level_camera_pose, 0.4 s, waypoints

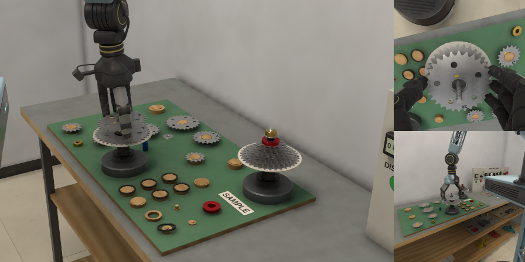R -191 583 1335, 7 100 4, -29 -2 96, 117, tips 0 -72 175, 30 61 178, 0 69 178, -30 62 178. Camera 740, 0 42 91, 100 -1 0
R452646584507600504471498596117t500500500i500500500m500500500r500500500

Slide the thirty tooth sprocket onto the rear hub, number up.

R453646584499600502471498596102t500507501i500496500m500496501r500496500
